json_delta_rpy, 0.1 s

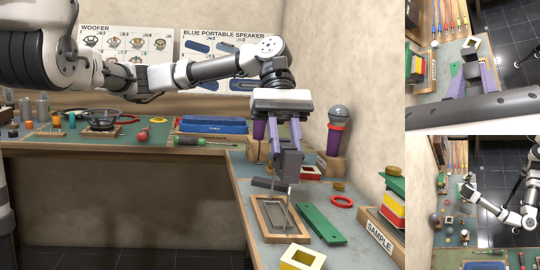R 648 -93 143, -20 -68 -71, -96 29 -1, 28. Base. Camera 316 -563 329, 32 90 -29, 94 -32 5

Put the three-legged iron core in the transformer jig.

{"arm": {"position": {"x": 0.1, "y": -0.2, "z": -17.2}, "grip": 0.01}}
